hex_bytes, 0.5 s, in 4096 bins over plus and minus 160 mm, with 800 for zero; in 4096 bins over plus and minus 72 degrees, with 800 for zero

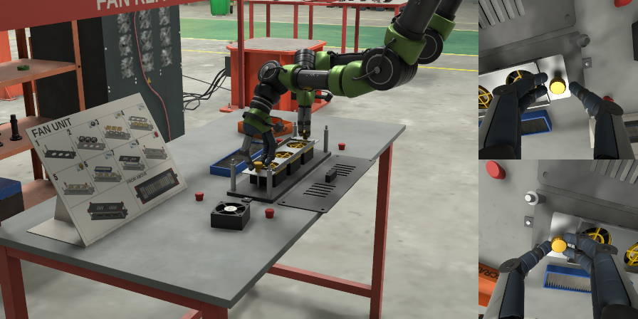R 203 559 1917, -1 100 -1, -18 -1 -98, 14, tips 0 -17 145, 12 16 146, -12 13 145. L 44 558 1610, 1 100 0, -73 1 -69, 32, tips 0 25 146, 12 -24 147, -12 -24 147. Base. Camera 647, 0 32 95, 100 1 0

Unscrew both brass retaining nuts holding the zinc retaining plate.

7ED80B7F87FE801251FED8007EF80980081480A8008208197FE8038017F9801DA5BE9800800800800800800800800800800800800
